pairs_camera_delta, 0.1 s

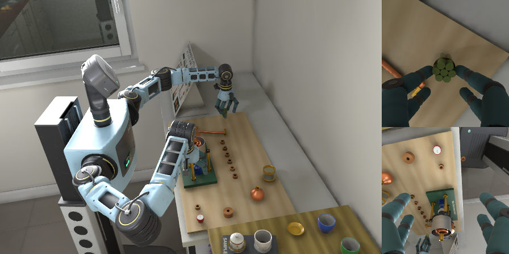R -8 142 1288, 7 57 82, -100 5 5, 99, tips 19 -58 131, 19 57 131, -19 58 131, -19 -58 131. L 184 -80 1886, 9 81 57, 81 -39 43, 28, tips 20 20 131, 19 -24 132, -19 -31 131, -19 30 131. Base. Camera 1110, -8 -82 -57

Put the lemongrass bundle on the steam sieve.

R: position x=+0 y=+0 z=+0 grip=-1 thumb thumb_x=+0 thumb_y=+1 thumb_z=+0 index index_x=+0 index_y=+0 index_z=+0 middle middle_x=+0 middle_y=-1 middle_z=+0 ring ring_x=+0 ring_y=+1 ring_z=+0 | L: position x=-29 y=-13 z=-56 rotation rx=-0.2 ry=-2.1 rz=-1.4 grip=-15 thumb thumb_x=+0 thumb_y=-3 thumb_z=-1 index index_x=+0 index_y=+5 index_z=-1 middle middle_x=+0 middle_y=+0 middle_z=+0 ring ring_x=+0 ring_y=+0 ring_z=+0 | base forward=+0 left=+0 turn_left=+0.0
